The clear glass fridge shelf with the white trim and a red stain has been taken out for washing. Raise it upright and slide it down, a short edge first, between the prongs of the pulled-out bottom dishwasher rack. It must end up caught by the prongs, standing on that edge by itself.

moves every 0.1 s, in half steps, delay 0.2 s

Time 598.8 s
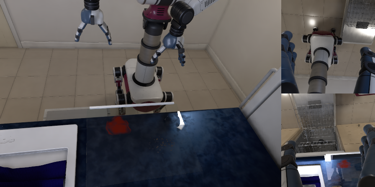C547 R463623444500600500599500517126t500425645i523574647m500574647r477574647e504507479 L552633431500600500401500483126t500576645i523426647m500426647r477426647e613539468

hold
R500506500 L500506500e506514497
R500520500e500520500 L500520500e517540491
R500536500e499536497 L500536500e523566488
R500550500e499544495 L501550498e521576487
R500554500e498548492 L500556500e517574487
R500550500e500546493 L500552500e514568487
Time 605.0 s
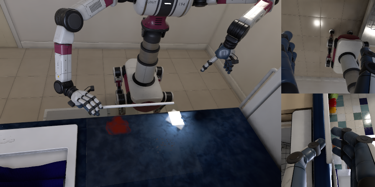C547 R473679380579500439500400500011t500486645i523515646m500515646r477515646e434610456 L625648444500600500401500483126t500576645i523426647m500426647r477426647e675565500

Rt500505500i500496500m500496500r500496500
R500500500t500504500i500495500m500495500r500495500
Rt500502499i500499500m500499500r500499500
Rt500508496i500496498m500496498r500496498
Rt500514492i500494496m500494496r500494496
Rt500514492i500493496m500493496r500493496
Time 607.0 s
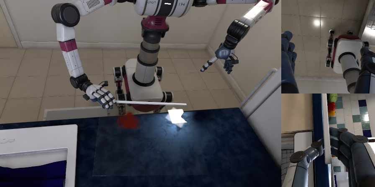C547 R490677392575498434499400501000t500491645i523508646m500508646r477508645e431605457 L624648443500600500401500483126t500576645i523426647m500426647r477426647e675565500

R591498562498504499500
R591496562499506497500
R593496563498504496500
R591496562497504498500e534542485
R591498562497504498500
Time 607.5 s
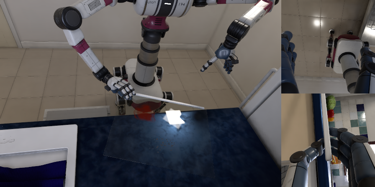C547 R514676408571496429497400503000t500491645i523508646m500508646r477508646e433609456 L624648443500600500401500483126t500576645i523426647m500426647r477426647e675565500

R589498562498504496500t500516492i500493497r500496498
R585500560498504496500
R574502552498504499500
R560502544498502499500
R542500531498500499500
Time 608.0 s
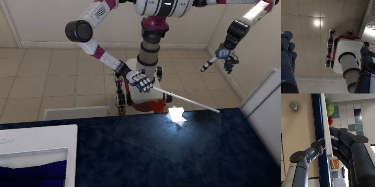C547 R534677422567493426495400505000t500491645i523509647m500508646r477508646e445621452 L625648443500600500401500483126t500576645i523426647m500426647r477426647e675565500

R525500521498500499500
R510498510
R504498505
hold
hold
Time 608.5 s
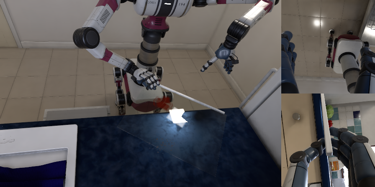C547 R544677429565492424495400506000t500491645i523509647m500508646r477507645e453628450 L625648443500600500401500483126t500576645i523426647m500426647r477426647e675565500

R499504502t500513494i500494497m500497499r500498499
R499508502t500504498i500498499m500499500r500499500
Rt500499500i500501500m500501500r500501500
R498504499t500497500i500501500m500501500r500501500
R494502487502498501500t500496500i500502500m500503500r500503500e489494503
R487502474502496501500t500495500i500504500m500504500r500504500
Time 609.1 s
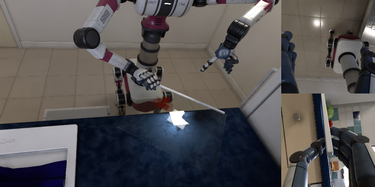C547 R544678429565492425495400506002t500490645i523511647m500510646r477509646e454628450 L625648444500600500401500483126t500576645i523426647m500426647r477426647e675565500

R473500450503490502500t500492500i500506499m500509499r500509500
R464500431505486503500m500508499r500509500
R457498413504482505500m500504500r500505500
R455500410504482505500r500500501
R455500410504482505500
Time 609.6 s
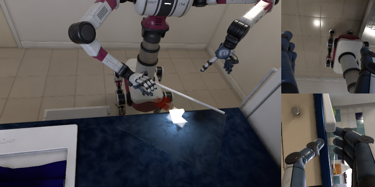C547 R539679418571495430496400503018t500482645i523517646m500518646r477519646e449621450 L625648444500600500401500483126t500576645i523426647m500426647r477426647e675565500

R459500419504484505500t500499500r500499500
R470498439504488505500e495476497
R481498461502492504500
R490498481
hold
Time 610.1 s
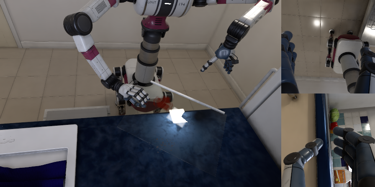C547 R529678398580499441499400500020t500481645i523518646m500518646r477518646e446610448 L625648444500600500401500483126t500576645i523426647m500426647r477426647e675565500

hold
hold
Rt500505500i500496500m500496500r500496500
hold
Rt500505500i500496500m500496500r500496500
Rt500505500i500495500m500496500r500495500
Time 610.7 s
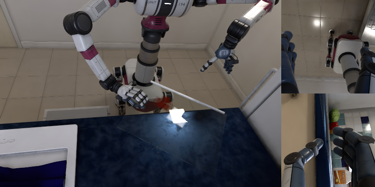C547 R528678397581500441500400500017t500482645i523516646m500517646r477516646e446609448 L625648444500600500401500483126t500576645i523426647m500426647r477426647e675565500

Rt500505500m500496500
Rt500505500i500495500m500496500r500495500
Rt500505500i500495500m500496500r500495500
Rt500505500i500501500m500495500r500501500
Rt500503499i500498499m500499500r500498499
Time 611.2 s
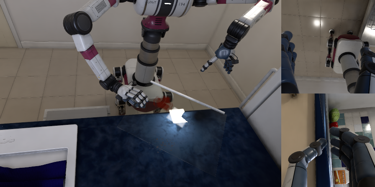C547 R528678397581500441500400500006t500489645i523511647m500512646r477511647e446609448 L625648444500600500401500483126t500576645i523426647m500426647r477426647e675565500

Rt500513493i500492496m500494497r500492496
Rt500523485i500485493m500487493r500485493
Rt500527482i500482492m500484492r500483492
R499498502501500503500
R499490502502500504500m500484493r500483493
R497474501503500506500
R496454500505500512500m500485493r500484493
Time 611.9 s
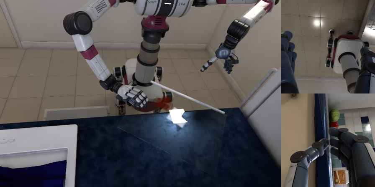C547 R529678397581500441500400500000t500493644i523509646m500509646r477509646e445609448 L625648444500600500401500483126t500576645i523426647m500426647r477426647e675565500

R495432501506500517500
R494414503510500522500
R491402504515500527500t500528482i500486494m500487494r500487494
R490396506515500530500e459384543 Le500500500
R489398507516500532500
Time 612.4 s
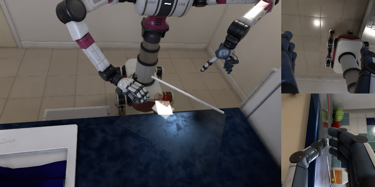C547 R527667397580514441513401494000t500491644i523507646m500507645r477507646e439594450 L625648443500600500401500483126t500576645i523426647m500426647r477426647e675565500

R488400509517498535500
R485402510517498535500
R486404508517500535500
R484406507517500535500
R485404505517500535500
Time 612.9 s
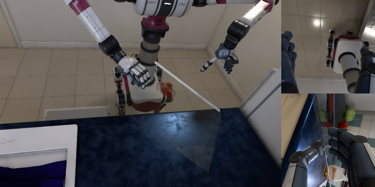C547 R524642399571545446541411480000t500491644i523507646m500507645r477506646e434561462 L625648443500600500401500483126t500576645i523426647m500426647r477426647e675565500

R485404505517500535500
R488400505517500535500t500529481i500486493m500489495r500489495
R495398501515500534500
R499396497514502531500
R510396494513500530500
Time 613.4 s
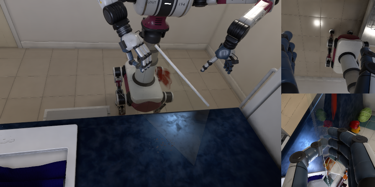C547 R520622401556569454563429469000t500491645i523508646m500507645r477506645e444534476 L625648443500600500401500483126t500576645i523426647m500426647r477426647e675565500

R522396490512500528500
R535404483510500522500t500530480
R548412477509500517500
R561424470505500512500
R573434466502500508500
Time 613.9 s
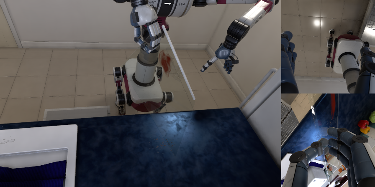C547 R522597399535586464579452461000t500491645i523508646m500507645r477506646e458523481 L624648443500600500401500483126t500576645i523426647m500426647r477426647e675565500

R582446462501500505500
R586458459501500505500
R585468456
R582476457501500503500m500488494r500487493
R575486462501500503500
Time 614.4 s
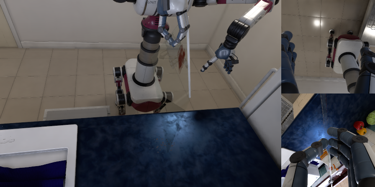C547 R543580390526591468583463459000t500492644i523508646m500508646r477507646e481523472 L625648443500600500401500483126t500576645i523426647m500426647r477426647e675565500

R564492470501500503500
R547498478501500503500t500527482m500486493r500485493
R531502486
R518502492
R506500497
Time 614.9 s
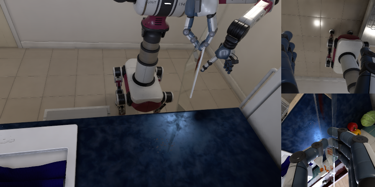C547 R560576381523592469584466459000t500493643i523508646m500508646r477509646e501532463 L624648444500600500401500483126t500576645i523426647m500426647r477426647e675565500

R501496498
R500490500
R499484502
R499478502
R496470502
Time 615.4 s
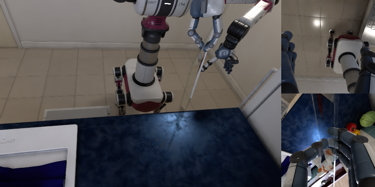C547 R563575380522593470585466459000t500493643i523508646m500508646r477509646e504534462 L625649443500600500401500483126t500576645i523426647m500426647r477426647e675565500

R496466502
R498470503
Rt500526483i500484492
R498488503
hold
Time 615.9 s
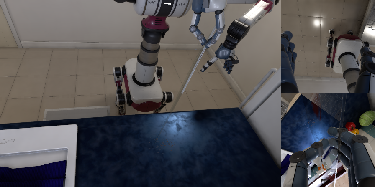C547 R563571380522593470585466459000t500493643i523509646m500509646r477509646e506535462 L624648443500600500401500483126t500576645i523426647m500426647r477426647e675565500

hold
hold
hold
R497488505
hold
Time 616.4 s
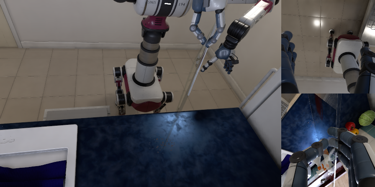C547 R563571380522593470585466459000t500493643i523508646m500509646r477509646e506535462 L625648443500600500401500483126t500576645i523426647m500426647r477426647e675565500

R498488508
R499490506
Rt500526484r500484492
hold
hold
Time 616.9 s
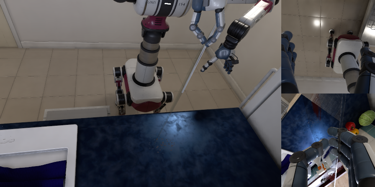C547 R562571380522593469585466459000t500493643i523508646m500509646r477509646e505534462 L625648443500600500401500483126t500576645i523426647m500426647r477426647e675565500

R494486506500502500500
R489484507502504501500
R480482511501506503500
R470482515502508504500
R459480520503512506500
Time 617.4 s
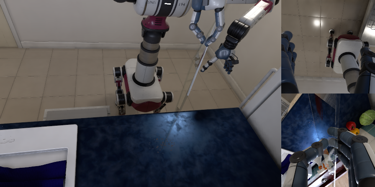C547 R562570380522593470584467458000t500493643i523508646m500509646r477509646e505534462 L625649443500600500401500483126t500576645i523426647m500426647r477426647e675565500

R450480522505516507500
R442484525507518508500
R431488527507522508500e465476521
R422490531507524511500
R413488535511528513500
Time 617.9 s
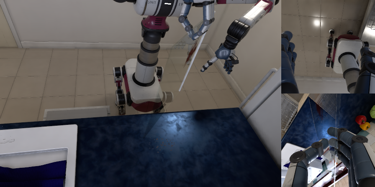C547 R551568384513595471580473447000t500493643i523508646m500509646r477509646e501529466 L625648443500600500401500483126t500576645i523426647m500426647r477426647e675565500

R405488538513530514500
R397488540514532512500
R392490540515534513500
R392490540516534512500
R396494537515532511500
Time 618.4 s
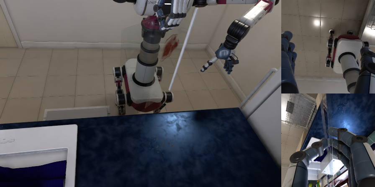C547 R527568392496598479567487427000t500493644i523508646m500508646r477508646e491523473 L625649443500600500401500483126t500576645i523426647m500426647r477426647e675566500

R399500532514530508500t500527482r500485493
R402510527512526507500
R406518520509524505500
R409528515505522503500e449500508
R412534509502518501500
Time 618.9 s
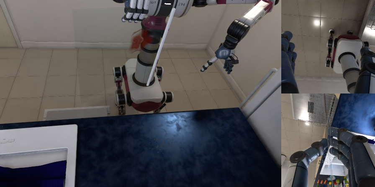C547 R499570400485599493544501410000t500493644i523508646m500508646r477508646e481520478 L624648443500600500401500483126t500576645i523426647m500426647r477426647e675566500

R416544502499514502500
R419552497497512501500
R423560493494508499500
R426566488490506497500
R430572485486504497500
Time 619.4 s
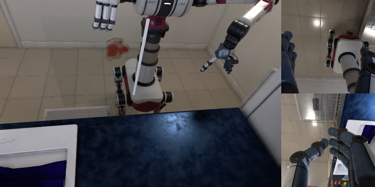C547 R476583401483598497530502404000t500492644i523508646m500508646r477508646e467521480 L624648443500600500401500483126t500576645i523426647m500426647r477426647e675565500

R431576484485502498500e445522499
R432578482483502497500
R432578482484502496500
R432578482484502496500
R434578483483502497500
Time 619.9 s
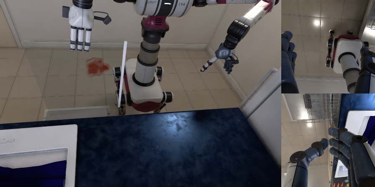C547 R457605396486598487526491404000t500493644i523508646m500508646r477508646e453526480 L624648443500600500401500483126t500576645i523426647m500426647r477426647e675565500

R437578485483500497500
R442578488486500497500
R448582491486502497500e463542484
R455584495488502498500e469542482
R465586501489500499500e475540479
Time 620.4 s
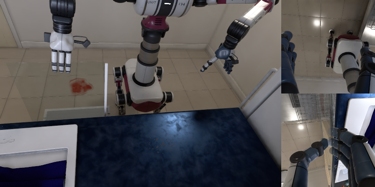C547 R439628391489596475524478405000t500493644i523508646m500508646r477508646e442535477 L624648443500600500401500483126t500576645i523426647m500426647r477426647e675565500

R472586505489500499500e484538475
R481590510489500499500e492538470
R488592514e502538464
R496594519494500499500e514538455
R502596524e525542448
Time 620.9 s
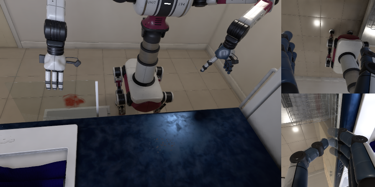C547 R430651390490594468522470407000t500493643i523508646m500508646r477509646e436547470 L624648443500600500401500483126t500576645i523426647m500426647r477426647e675565500

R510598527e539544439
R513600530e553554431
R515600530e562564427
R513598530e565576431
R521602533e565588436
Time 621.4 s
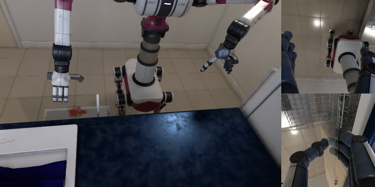C547 R430683396491593465521468408000t500493643i523508646m500509646r477508646e445559455 L624648443500600500401500483126t500576645i523426647m500426647r477426647e675565500

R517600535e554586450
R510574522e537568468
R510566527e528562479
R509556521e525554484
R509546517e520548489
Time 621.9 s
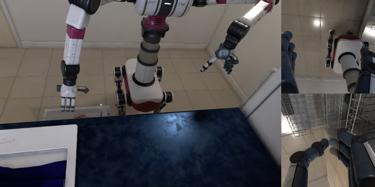C547 R432709403491593465521467408000t500493643i523508647m500509646r477509647e458579442 L624648443500600500401500483126t500576645i523426647m500426647r477426647e675565500

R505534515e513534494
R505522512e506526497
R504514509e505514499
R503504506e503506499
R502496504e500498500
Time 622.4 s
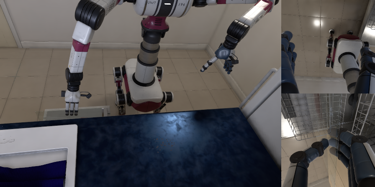C547 R434722407491593465521467408000t500493643i523508646m500509646r477509647e462593439 L624648443500600500401500483126t500576645i523426647m500426647r477426647e675566500

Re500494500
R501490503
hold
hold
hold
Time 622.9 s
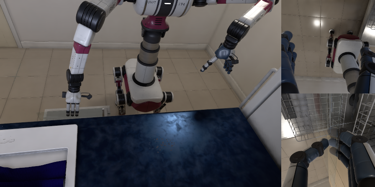C547 R434724407491593465521467408000t500493643i523508646m500509646r477509647e463595439 L624648443500600500401500483126t500576645i523426647m500426647r477426647e675565500

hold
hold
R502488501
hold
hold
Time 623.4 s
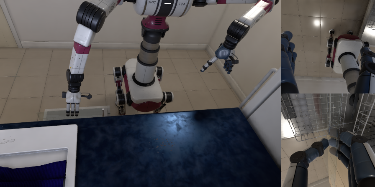C547 R434724407491593465522467408000t500493643i523508646m500509646r477509647e463595439 L624648443500600500401500483126t500576645i523426647m500426647r477426647e675565500

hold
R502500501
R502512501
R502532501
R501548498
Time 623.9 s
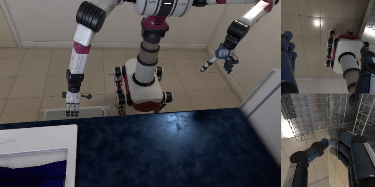C547 R434724407491593465521467408000t500493643i523508646m500509646r477509647e463595439 L624648443500600500401500483126t500576645i523426647m500426647r477426647e675565500

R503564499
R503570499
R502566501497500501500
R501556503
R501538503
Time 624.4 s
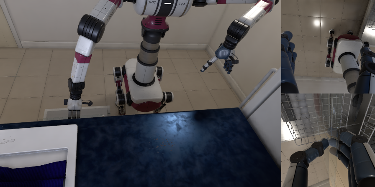C547 R434741406491593465521468408000t500493643i523508646m500509646r477509647e462611441 L624648443500600500401500483126t500576645i523426647m500426647r477426647e675565500

R501520503
R500504500
R502494501
hold
hold
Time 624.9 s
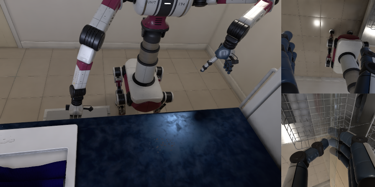C547 R434752407490593464521467408000t500493643i523508646m500509646r477509647e462623445 L624648443500600500401500483126t500576645i523426647m500426647r477426647e675565500

hold
R502494501
R502498501
R501502503
R499502502
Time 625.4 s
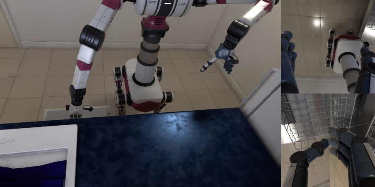C547 R434752407490593464522467408000t500493643i523508646m500509646r477509647e462623445 L624648443500600500401500483126t500576645i523426647m500426647r477426647e675565500

R500502500
R502502501
R501502503
R502502501
R500504500
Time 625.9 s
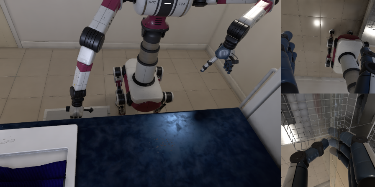C547 R434755407490593464521467408000t500493643i523508646m500509646r477509647e461626447 L624648443500600500401500483126t500576645i523426647m500426647r477426647e675565500

R501490503
hold
hold
hold
hold
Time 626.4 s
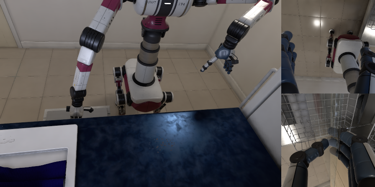C547 R435755407491593464521467408000t500493643i523508646m500509646r477509647e461627447 L624649443500600500401500483126t500576645i523426647m500426647r477426647e675565500

hold
R499492506
R497492514
R497494526
R495496536497502501500
